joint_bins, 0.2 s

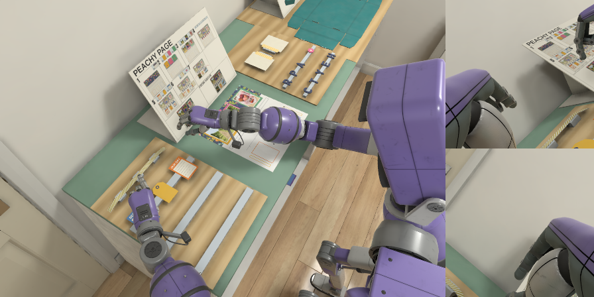R joints 76 23 -35 90 15 -40 27, 727 -82 112, 64 20 -74, 71 22 67, 9, tips 15 29 125, 15 63 126, 6 44 75, -10 40 66. L joints 109 50 -90 76 -8 14 90, 710 167 97, 51 -44 -74, -56 48 -67, 71, tips 15 12 123, 15 -103 125, 6 -44 75, -10 -40 66. Torso joints 363. Base. Camera 320 445 947, 26 -51 -82, -89 -45 0

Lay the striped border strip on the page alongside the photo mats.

128 128 128 128 128 128 128 26 128 128 128 128 128 128 128 128 128 128 128 128 128 128 128 128 128 128 128 188 128 128 128 128 128 128 128 128 128 128 128 128 128 135 154 122
